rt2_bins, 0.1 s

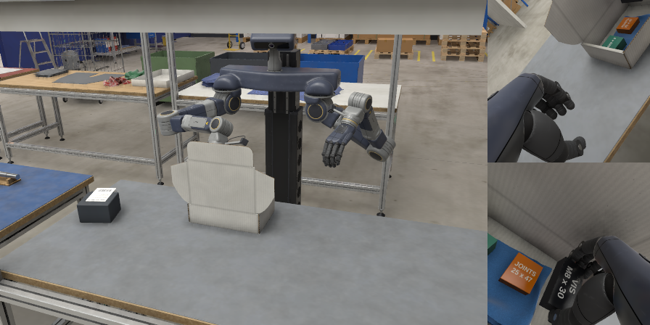R 555 -64 99, 0 0 -100, 100 0 0, 65, tips 15 7 125, 21 86 125, 4 87 126, -12 80 122, -27 85 109. L 381 329 192, 8 -4 -100, -90 42 -9, 41, tips 16 -19 124, 21 -75 125, 4 -74 125, -12 -75 122, -27 -77 109. Base. Camera 1872 579 793, -86 -34 -37, -36 93 -3

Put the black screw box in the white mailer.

0 128 128 115 128 128 128 121 128 128 128 128 128 128 128 128 128 128 128 128 128 128 128 128 128 128 128 128 128 147 128 128 128 128 128 128 128 128 128 128 128 128 128 128 128 128 128 128
